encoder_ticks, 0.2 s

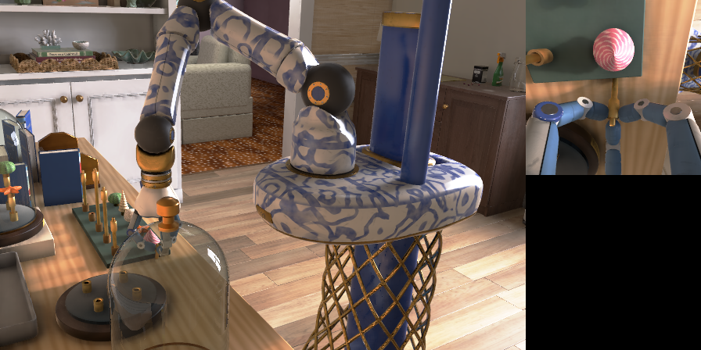R joints -121 -60 -127 126 -81 44 -94, 407 -81 35, 0 1 -100, -84 55 1, 12, tips 0 -15 132, 11 9 132, -11 6 131. Torso joints 586. Base. Camera 731 856 547, -49 -81 -33, -86 51 4
671,1363,601,3478,1122,2548,979,12,0,-15,132,11,9,132,-11,6,131,586,0,0,2048

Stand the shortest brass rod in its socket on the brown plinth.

695,1374,613,3476,1145,2555,945,9,0,-14,132,10,6,131,-11,6,130,586,0,0,2048
